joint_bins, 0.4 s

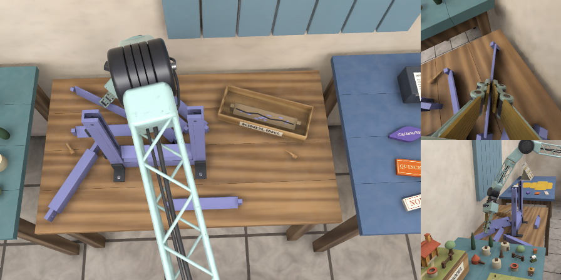R joints -2 72 77 62 36 83, 992 215 46, 16 52 -84, 74 -63 -25, 5. Torso joints 209. Camera 215 -14 1428, 36 -8 -93, -22 -98 0

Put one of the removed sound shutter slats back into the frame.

129 119 134 122 132 133 0 128
